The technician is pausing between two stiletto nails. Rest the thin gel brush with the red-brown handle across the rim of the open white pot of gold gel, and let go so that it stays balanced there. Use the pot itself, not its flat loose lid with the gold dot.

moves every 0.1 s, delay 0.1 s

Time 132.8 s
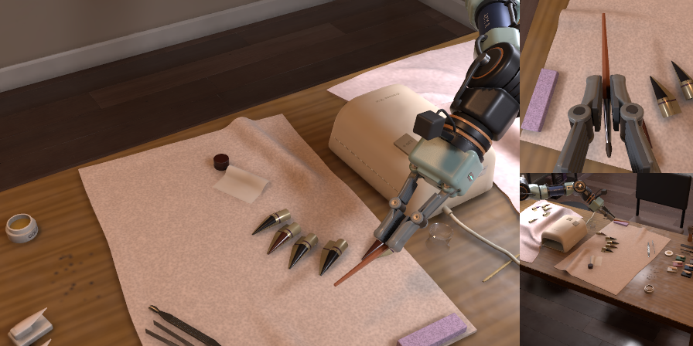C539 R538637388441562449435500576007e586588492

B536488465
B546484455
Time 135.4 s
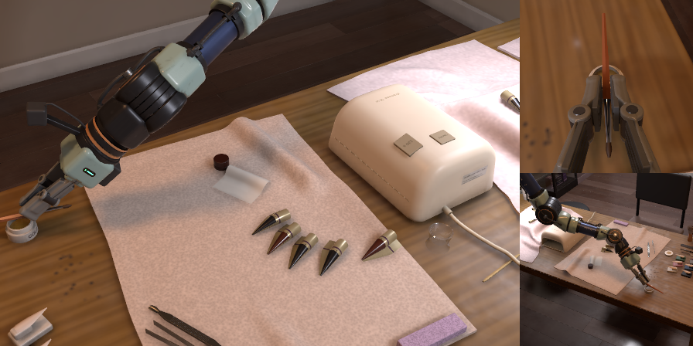C539 R419650415425562478471500596007e505583484

R500504500
hold
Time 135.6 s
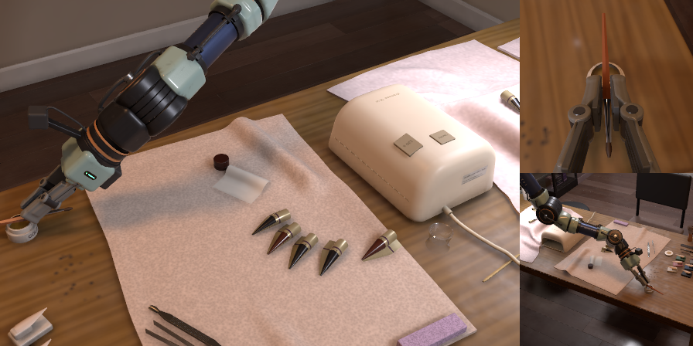C539 R419651415425562478471500596007e505583483

hold
hold
hold
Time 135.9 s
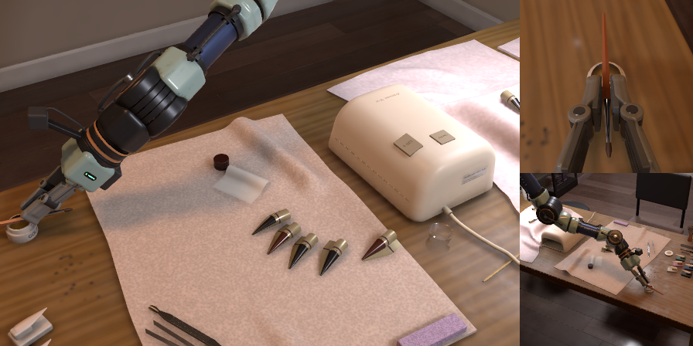C539 R419651415425562478471500596007e505583483

R500500500500500500513
hold
hold
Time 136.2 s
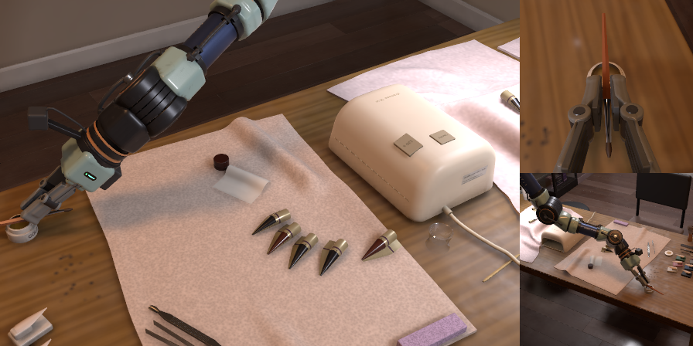C539 R419651415425562478471500596012e505583483

hold
hold
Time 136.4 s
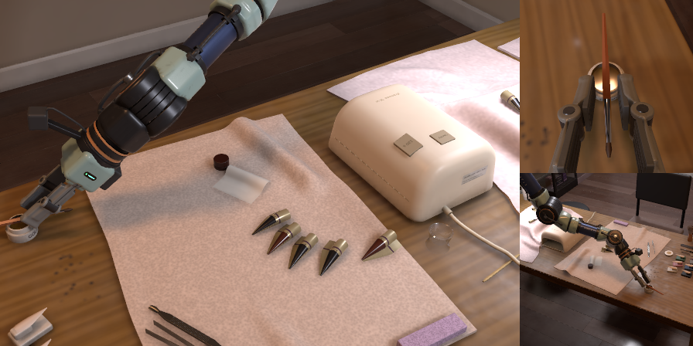C539 R419651415425562478471500596020e505583483

R501496501
R502491501500500500530
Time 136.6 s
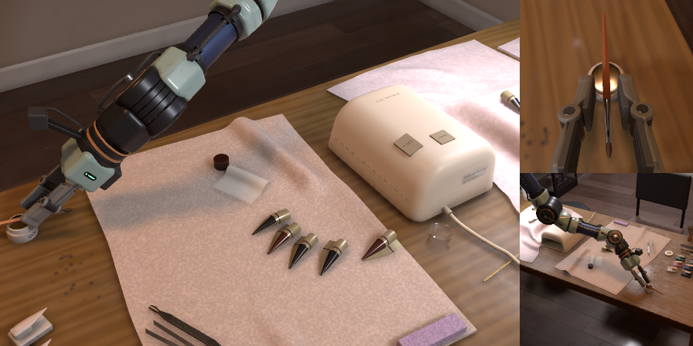C539 R419651415425562478471500596020e505583484

R504485501
R507478502
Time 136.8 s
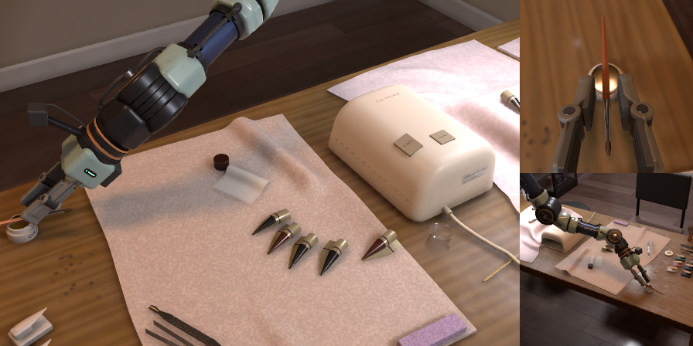C539 R420649415425562478471500596026e507584485

R513471504
R518466506
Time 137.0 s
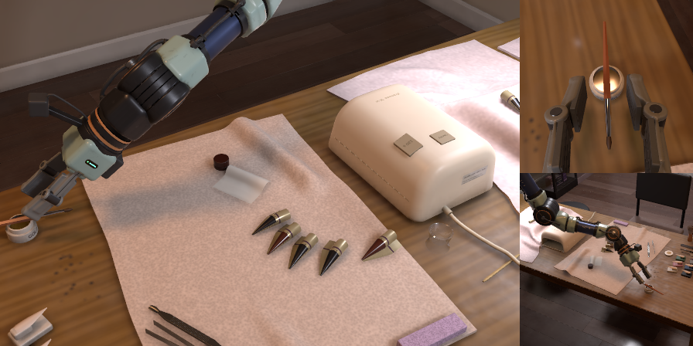C539 R422643416425563477471500596050e510586489

R521467506
R522469506
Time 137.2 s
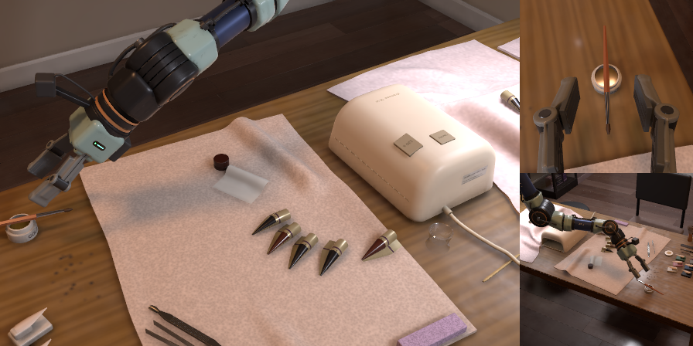C539 R427635418425563477471500596050e514588493

R520475506
R514483504
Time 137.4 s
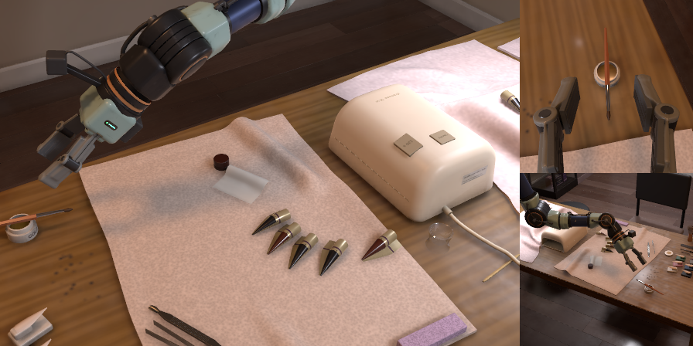C539 R432629419425563477471500596050e517589496

R508490502
hold
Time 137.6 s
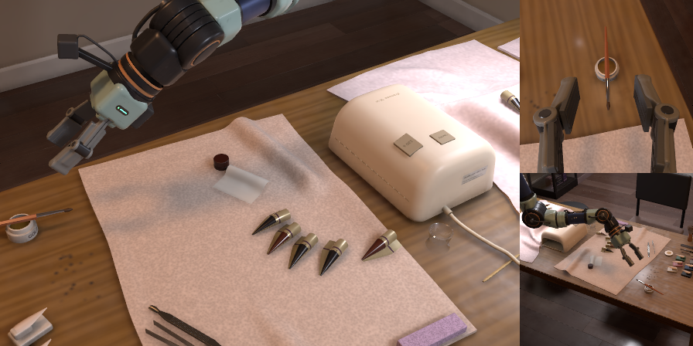C539 R433627419425563477471500596050e518590497

hold
hold
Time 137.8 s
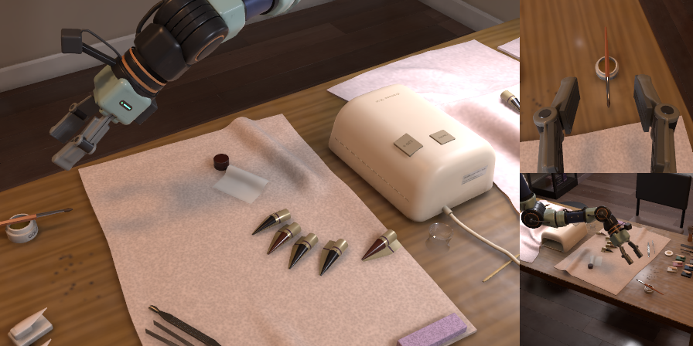C539 R434626420425562477471500596050e518590497

hold
hold
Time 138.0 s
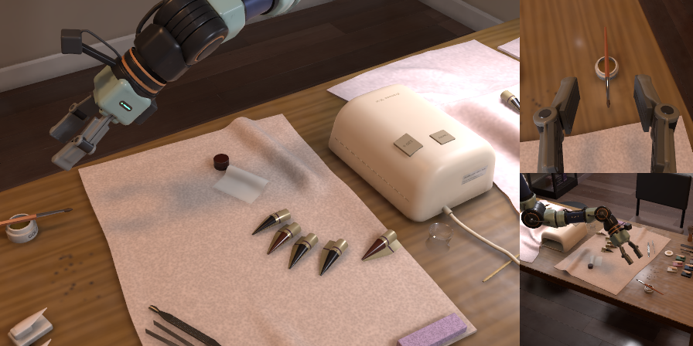C539 R434627420425562477471500596050e518590497

hold
hold
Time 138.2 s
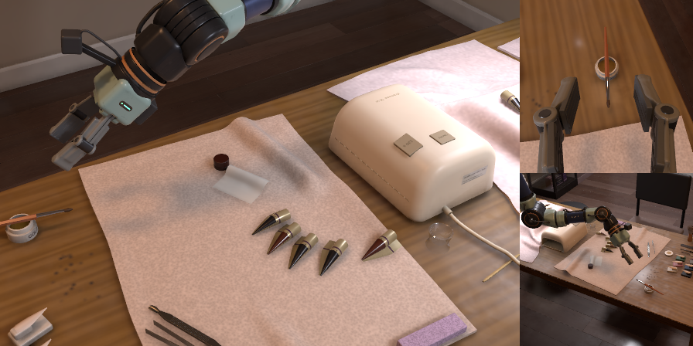C539 R434627420425562478471500596050e518590497

hold
hold
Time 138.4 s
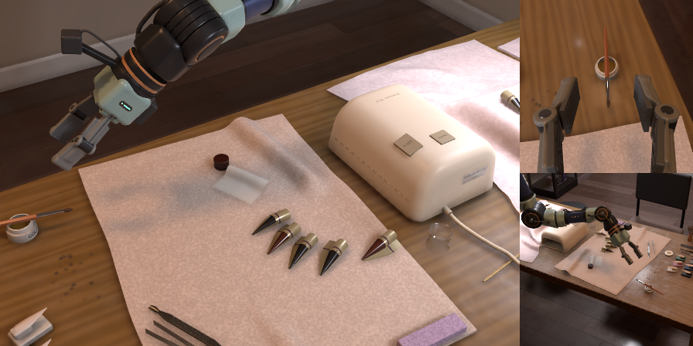C539 R434627420425562478471500596050e518590497

hold
hold
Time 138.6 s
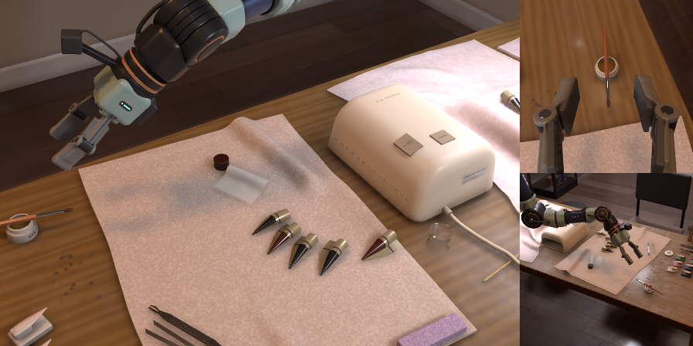C539 R434627420425562478471500596050e518590497

done
